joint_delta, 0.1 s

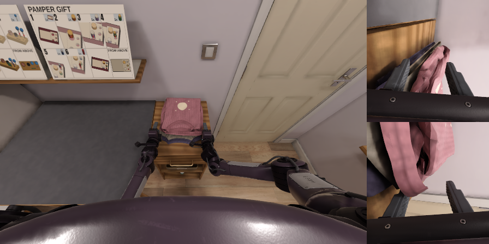R joints 35 26 -102 68 56 -35 -26, 580 -135 63, 96 -1 -29, 29 0 96, 57. L joints -6 -1 -8 76 8 3 90, 587 172 63, 96 -1 -30, 30 0 96, 56. Torso joints 867. Base. Head 0 54. Camera 128 -1 768, 58 0 -81, 0 -100 0

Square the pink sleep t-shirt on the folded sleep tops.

R499492501496502497496500 L501494497497504502495501 B500500500 E501500
